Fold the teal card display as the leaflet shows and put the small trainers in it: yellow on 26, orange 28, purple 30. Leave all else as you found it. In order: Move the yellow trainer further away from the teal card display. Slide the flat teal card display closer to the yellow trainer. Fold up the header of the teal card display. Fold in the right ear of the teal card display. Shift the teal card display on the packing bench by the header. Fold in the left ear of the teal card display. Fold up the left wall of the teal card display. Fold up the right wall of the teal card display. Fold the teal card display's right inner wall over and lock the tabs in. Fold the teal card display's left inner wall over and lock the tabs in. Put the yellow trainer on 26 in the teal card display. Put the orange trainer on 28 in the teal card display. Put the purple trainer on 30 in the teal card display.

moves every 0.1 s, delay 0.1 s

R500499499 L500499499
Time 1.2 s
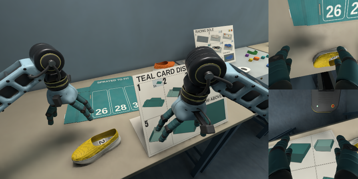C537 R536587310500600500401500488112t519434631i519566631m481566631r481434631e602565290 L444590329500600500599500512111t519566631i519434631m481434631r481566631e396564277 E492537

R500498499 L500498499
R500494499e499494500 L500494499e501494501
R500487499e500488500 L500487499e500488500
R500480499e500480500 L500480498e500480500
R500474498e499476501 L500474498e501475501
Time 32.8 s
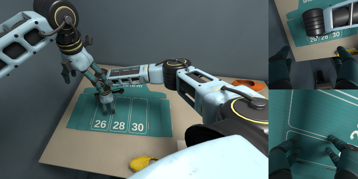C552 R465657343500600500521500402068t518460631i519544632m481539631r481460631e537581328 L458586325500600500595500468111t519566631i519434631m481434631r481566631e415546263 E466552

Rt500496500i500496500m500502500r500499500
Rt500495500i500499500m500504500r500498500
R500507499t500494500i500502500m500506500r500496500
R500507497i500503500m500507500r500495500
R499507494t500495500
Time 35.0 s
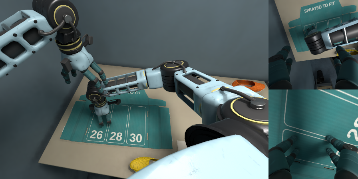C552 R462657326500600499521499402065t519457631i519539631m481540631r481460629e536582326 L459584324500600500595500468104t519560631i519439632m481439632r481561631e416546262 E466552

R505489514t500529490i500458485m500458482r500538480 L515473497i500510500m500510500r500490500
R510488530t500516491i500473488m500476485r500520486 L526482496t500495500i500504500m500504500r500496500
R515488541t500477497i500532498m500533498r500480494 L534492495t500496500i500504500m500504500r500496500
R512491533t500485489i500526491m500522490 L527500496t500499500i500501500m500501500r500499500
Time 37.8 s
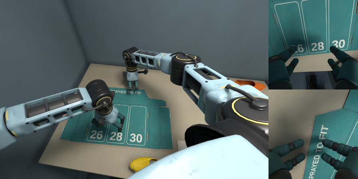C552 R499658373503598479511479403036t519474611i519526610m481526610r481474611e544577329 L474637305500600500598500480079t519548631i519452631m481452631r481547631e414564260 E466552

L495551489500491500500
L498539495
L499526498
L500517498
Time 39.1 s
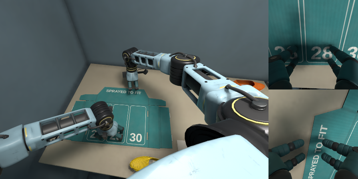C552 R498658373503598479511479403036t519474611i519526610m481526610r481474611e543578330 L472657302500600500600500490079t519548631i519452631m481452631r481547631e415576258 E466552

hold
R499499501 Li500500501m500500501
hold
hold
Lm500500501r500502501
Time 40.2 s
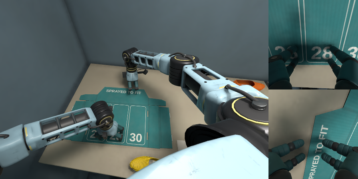C552 R498659373503598479511479403036t519474611i519526610m481526610r481474611e542578330 L472657302500600500600500490080t519548631i519452631m481452631r481547631e415576258 E466552

R499507494
R499503493
R499501492
R499500491
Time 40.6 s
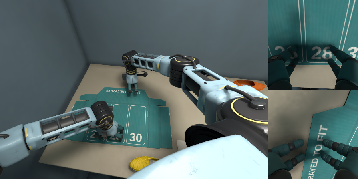C552 R498661371503598479511479403036t519474611i519526610m481526610r481474611e543579329 L472657302500600500600500490080t519548631i519452631m481452631r481547631e415576258 E466552

R499500492 Lt500501501r500504501
Lr500504501
R499499496 Lr500504500
R499495496500500499500 Lt500501500
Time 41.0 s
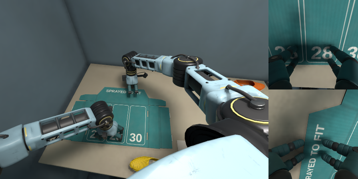C552 R498661369503598480511480403036t519474611i519526610m481526610r481472612e545579329 L472657302500600500600500490080t519548632i519452631m481452631r481547632e415576258 E466552

R499491496500500498500r500502498 Lt500499500i500504501m500504501r500499500
R499488497500499497500r500503497 Lt500493500i500513500m500513500r500488500
R499488496499499497500 Lt500486500i500523499m500523499r500479499
R499487496499499497500r500504496 Lt500487500i500521499m500521499r500480499
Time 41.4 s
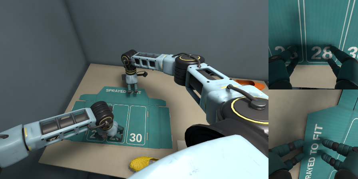C552 R498658369505598480510480403036t519474611i519526610m481526610r481471613e546578329 L472657302500600500600500490079t519548631i519452631m481452631r481547631e415576258 E466552

R499487495r500505495 Lt500490500i500514500m500515500r500486500
R498487494500500497500 L498511498t500497500i500504500m500505500r500495500
R499488494500499499500r500506494 Lt500501500i500498501m500499501r500501501
R499491494499498503500 Lt500502500i500496501m500497501r500503501
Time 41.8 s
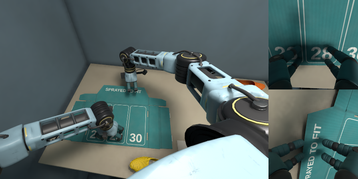C552 R498654368508598480508479403036t519474611i519526610m481526610r481471613e547576330 L472657302500600500600500490063t518542631i519462631m481461631r481539631e415576258 E466552

R500493496498497509500r500503497 Lt500503500i500494501m500496501r500504501
R501496498497496515500r500499502 Lm500495501r500505501
R501497498498497520500r500497503 Lt500503500i500493500m500494500r500506500
R501498497498500523500 Li500492500
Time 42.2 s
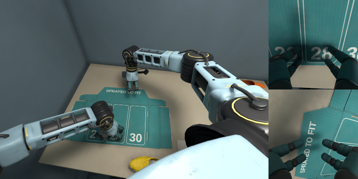C552 R497651367497598478515479403036t519474611i519526610m481526610r481476609e552575330 L472657302500600500600500490065t518544631i519462631m481461631r481539631e415576258 E466552

R500497496499505524500 Lt500502500m500493500r500507500
R499498495500509523500
R497499495501514520500 Li500492501r500508501
R496500495501517516500 Lt500503500
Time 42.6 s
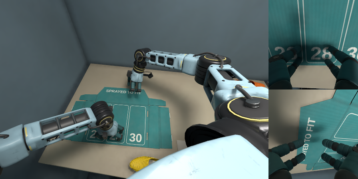C552 R497651365470593479514483403036t519474611i519526610m481526610r481474611e564576327 L472657302500600500600500490066t518544631i519462631m481461631r481539630e415576258 E466552

R495500496500520512500
R494501496500522509500
R494501497500522507500
R494501497501521507500 Li500492500
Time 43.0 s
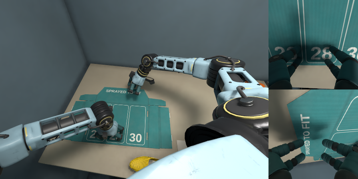C552 R495651364453588490493485401036t519474611i519526610m481526610r481474611e574576324 L472657302500600500600500490069t518547631i519461631m481459631r481539630e415576258 E466552

R494500498500520506500 Lt500501500i500489500m500492500r500511500
R495497501498519502500 Li500488500m500491500r500512500
R496494504495517497500 Li500486500m500490500r500514500
R496492503492515492500 Li500484500m500490500r500516500
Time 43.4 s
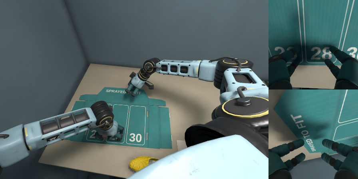C552 R493650365448585501470483406036t519474611i519526610m481526610r481474611e578576322 L471657302500600500600500490071t518548631i519461631m481456631r481539630e414576258 E466552

R496492501490511487500 Li500483500m500492500r500518500
R497492497489506484500 Li500481499m500497500r500520500
R497491493489500481500 Li500480499m500502500r500521499
R498491489490494479500 Li500481498m500504500r500521499
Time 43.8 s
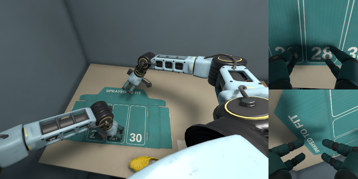C552 R492648365461592496456478413036t519474611i519526610m481526610r481474611e574575324 L471657302500600500599500490077t518548631i519454631m481448631r481541631e415576258 E466552

R499490484491489478500 Li500488498r500521498
R501489479494485482500 Li500501500m500503500r500521498
R502488476497482487500 Li500509501m500503501r500521498
R504489474498481491500 Li500511501r500508499
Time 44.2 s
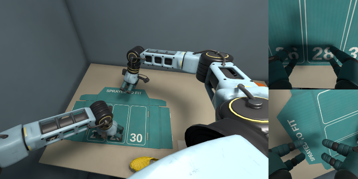C552 R493644359484597484462479410036t519474611i519526610m481526610r481474611e566574328 L472658302501600500599499490089t518547631i519442630m481449630r481557630e415576258 E466552

R504490473499480494500 Li500508501m500506502r500491501
R506492472499481496500 Li500507501m500507502r500486501
R508493471500482497500 Lt500502501i500506501m500508502r500488501
R510495470503488497500 Lt501503501i500507501m500508502
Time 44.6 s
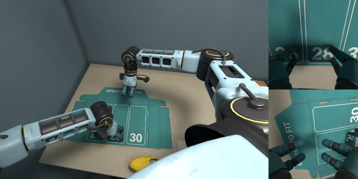C552 R495641349495598481482480404036t519474611i519526610m481526610r481474611e565573329 L472658302500600501600500490082t518547630i519448630m481448630r481553630e415576258 E466552

R510498468507493498500 Lm500509502r500495500
R509501468510497498500 Li500507501m500510502r500495501
R508505469511498499500e514496496
R506509469511499499500 Li500506501m500510502r500496501
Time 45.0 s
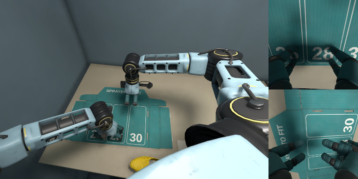C552 R498640339499599490490490401036t519474611i519526610m481526610r481474611e571571327 L471657302500600501599500490080t519547631i519451631m481449631r481549631e415576258 E466552

R505513467509500499500 Lt501503501i500506501m500511502
R502516468506500500500
R501515473 Lm500512502
R500510483 Lm500512502r500496501
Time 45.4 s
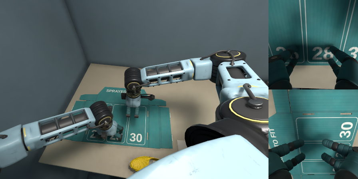C552 R499645328500600501490501400036t519474611i519526610m481526610r481474611e574572326 L471657302500600501599500490079t519548632i519452631m481449631r481548631e415576258 E466552

Li500505501m500512502
Lt500503500m500513502
Lm500513501
Li500504501m500514501
hold
Lm500514501
R501501500
Lt500503499i500503500
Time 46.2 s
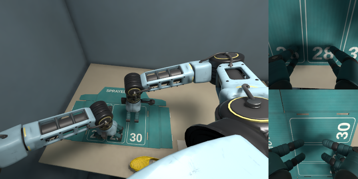C552 R499646325500600500490500400036t519474611i519526610m481526610r481474611e574573326 L471657302500600501599500490078t519548632i519453631m481451631r481548631e415575258 E466552

Lm500514500
hold
Li500503500r500497500
Lt500498500
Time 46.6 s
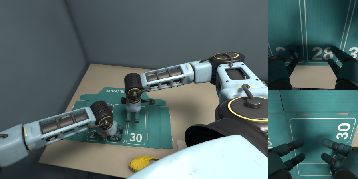C552 R499647325500600500490500400036t519474611i519526610m481526610r481474611e574573325 L471657302500600500599500490082t519551631i519452631m481453631r481548631e415576258 E466552

R500500500 Li500503501r500497501
R500496510498499500500 Lt500497500
R501490524496497499500 Lt500497501i500503501m500512501
R501490542494495499500 Lt500497501r500498501
R501496555492494499500 Lt500497501
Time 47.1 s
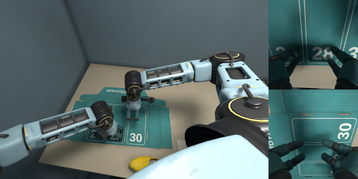C552 R500646328500600498492498400036t519474611i519526610m481526610r481474611e573572326 L471657302500600500599500490081t519549631i519452631m481453631r481547630e415576258 E466552

R501504564491493499500 Lr500499502
R500511570490492500500 Lm500511502
R500516570490491500500 Lm500510502
R501520567490492500500 Lt500497500
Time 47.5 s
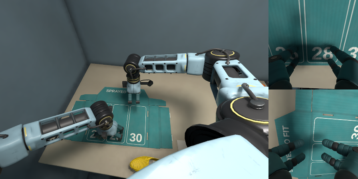C552 R500646349502599487500487401036t519474611i519526610m481526610r481474611e568572328 L471657302500600500599500490081t519549631i519452631m481453631r481547631e415576258 E466552

R501524557492493500500 Lr500500501
R501528546494494501500
R500528528 Lm500509501
R500523511500498500500 Lr500501501
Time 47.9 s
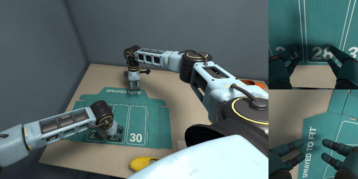C552 R501654369503597475509475404036t519474611i519526610m481526610r481474611e549576330 L471657302500600500599500490078t519547631i519452631m481453631r481547631e415575258 E466552

R500516500
R500510496 Lm500508501
R500505496 Lt500500501
Lm500507501r500501500
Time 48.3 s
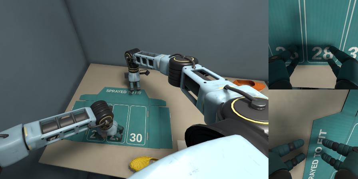C552 R501660372503597474511474404036t519474611i519526610m481526610r481474611e542579329 L472657302500600500599500490078t519547631i519452631m481454631r481547631e415575258 E466552

R500501499 Lr500502500
Lt500501500
Lm500506501
Li500502500r500502500
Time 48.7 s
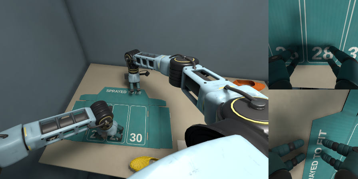C552 R501661372503597475511474404036t519474611i519526610m481526610r481474611e542579329 L471657302500600500599500490078t519547631i519453631m481454631r481547631e415575258 E466552

Lt500501500m500505501
hold
Lr500502500
Lt500502500m500504501r500503500
Li500501500
Lm500503501
R500499499
hold
Lt500503500m500502501
R500500499
Lm500501501r500504500
Li500501500
Li500500501
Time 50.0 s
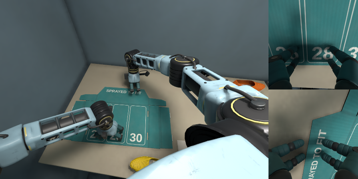C552 R501661371503597475511475404036t519474611i519526610m481526610r481474611e543579329 L471657302500600500599500490078t519547631i519453631m481454631r481547631e415575258 E466552

R500502500 Lt500504500i500500501m500500501
R500503500 Li500499500
hold
Lm500500501r500505500
Lm500499501
hold
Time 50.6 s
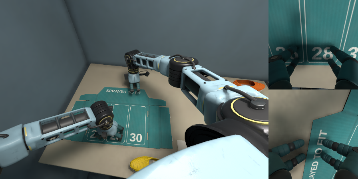C552 R501661372503597475511475404035t519474610i519526610m481526610r481474610e542579329 L471657302500600500599500490080t519549631i519452631m481453631r481547631e415576258 E466552

Rt500499501r500499501 Lr500506500
Lm500499500
Rt500498501 Lt500502499m500498500
R500501498
R499501495 Lr500507500
R499501492 Lt500499501
R499501490r500499501 Lt500498501m500498501
R500501490 Lr500508500
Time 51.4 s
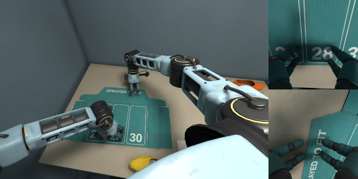C552 R500661371503597475511475404036t519474611i519526610m481526610r481474611e543579329 L472657302500600500599500490082t519550631i519452631m481453631r481546631e415576258 E466552

Rr500499501
Lt500498500i500501500r500509500
Rt500500499 Lm500498501
Lt500498500
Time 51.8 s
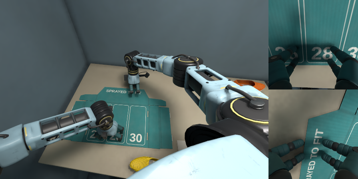C552 R500661369502597475510475404037t519473611i519526610m481526610r481473612e546579329 L472657302500600500599500490081t519549631i519451631m481452631r481546631e415576258 E466552

Lt500498500r500510499
R500502496r500501499 Lm500497500
Lt500498500r500511499
R500500496499499499500
R500497496499499498500 Li500502501r500503500
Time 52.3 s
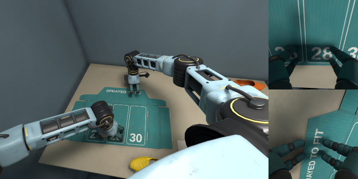C552 R500661369502597475510475404036t519474610i519526610m481526610r481472612e546579329 L472657302500600500599500490080t518548631i519451631m481451631r481554631e415576258 E466552

R500494496r500502498 Li500503501r500495501
R499491496499499497500 Lm500499501r500493501
R499490496 Lr500493500
R499489495500500497500r500504496 Lt501500501i500504501r500492500
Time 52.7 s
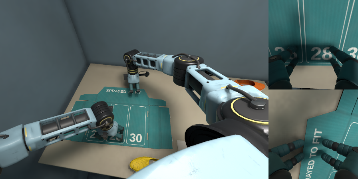C552 R500659368505597475510474404036t519474610i519526610m481526610r481471613e546578329 L472657302500600501600500490080t518547630i519450631m481451631r481554631e415576258 E466552

R499489495 Lr500492500
R499489494500500497500r500505495 Lm500500501r500493500
R499490494499499499500 Lt501500501
R500492494499498504500r500506494 Li500505501r500496501
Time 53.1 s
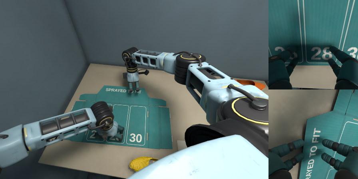C552 R500655368507597475508475404036t519474610i519526610m481526610r481471613e547577330 L472657302500600501599500490080t518547631i519451631m481451631r481548630e415575257 E466552

R500494495498497510500
R501496494497496515500 Lt501500501m500500501
R501497494497497519500r500506493 Li500505500
R500497492498500523500r500507493 Lr500498501
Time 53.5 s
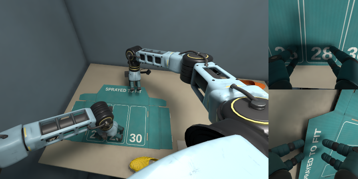C552 R500653367496596473513474404036t519474610i519526610m481526610r481472612e552576329 L472657301500600500599500490080t518548631i519451631m481451631r481547631e414575257 E466552

R499497491499504524500
R497498490500509523500 Lt501501501r500499501
R496499490500513519500
R495501491501517514500
